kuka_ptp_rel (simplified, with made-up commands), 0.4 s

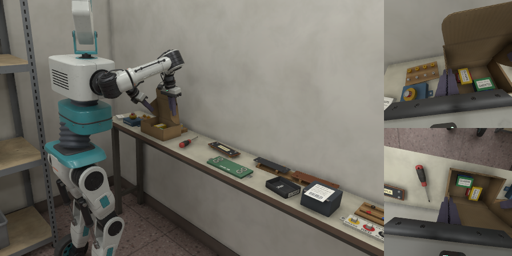R joints 111 18 -121 85 -77 64 60, 547 -92 957, 18 0 -98, -3 100 -1, 2. L joints 48 31 -63 120 16 -92 66, 534 106 938, 71 -1 -70, -3 -100 -1, 2. Torso joints 390. Base. Camera -645 -1425 1518, 67 66 -34, 71 -70 4

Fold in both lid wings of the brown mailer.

R: PTP_REL {A1 1.56, A2 2.37, A3 -5.85, A4 24.17, A5 -36.08, A6 -6.40, A7 40.57}
R: GRIP(0.1)
L: PTP_REL {A1 -9.96, A2 1.18, A3 -13.46, A4 0.61, A5 -35.74, A6 6.06, A7 15.85}
L: GRIP(0.0)
